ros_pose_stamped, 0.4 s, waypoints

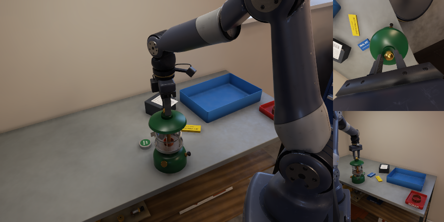R 462 -183 255, 0 0 -100, -48 87 0, 34. Base. Camera 232 449 710, 28 -77 -57, -95 -31 -6
pose: {position: {x: 0.4619, y: -0.1833, z: 0.2552}, orientation: {x: 0.250, y: -0.968, z: -0.001, w: 0.002}}
gripper: {position: 0.0340}
base: {forward: 0.0000, left: 0.0000, turn_left: 0.000}

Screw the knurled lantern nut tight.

pose: {position: {x: 0.4620, y: -0.1832, z: 0.2548}, orientation: {x: 0.637, y: -0.771, z: -0.001, w: 0.003}}
base: {forward: 0.0001, left: 0.0001, turn_left: 0.000}
